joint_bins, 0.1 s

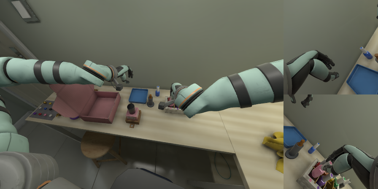R joints 130 40 -111 121 65 -74 139, 510 10 116, 24 6 -97, 95 20 25, 10, tips 13 27 105, 18 49 106, 3 50 105. L joints 103 94 -91 135 54 -58 98, 531 240 160, 34 -6 -94, -93 14 -34, 20, tips 13 -23 105, 18 -56 106, 3 -55 105. Torso joints 162. Base. Head 19 36. Camera 197 30 472, 60 27 -75, 32 -94 -8

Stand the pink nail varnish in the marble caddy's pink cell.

124 126 127 127 124 126 131 0 128 128 128 128 128 128 128 128 128 128 128 128 128 128 128 128 64 128 128 128 128 128 128 128 128 128 128 128 128 128 128 128
